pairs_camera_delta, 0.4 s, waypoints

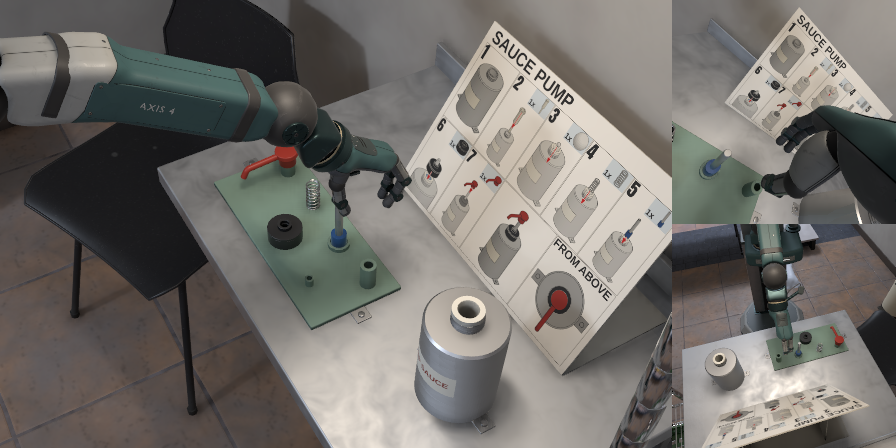R 40 -31 1270, 0 67 74, 92 -28 25, 44, tips 15 17 124, 24 77 125, 7 77 125. Camera 1075, 0 -67 -74

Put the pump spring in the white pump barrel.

position x=-77 y=-53 z=+131 rotation rx=+0.3 ry=-8.8 rz=-9.3 thumb thumb_x=+0 thumb_y=+0 thumb_z=+0 index index_x=+0 index_y=+0 index_z=+0 middle middle_x=+0 middle_y=+0 middle_z=+0
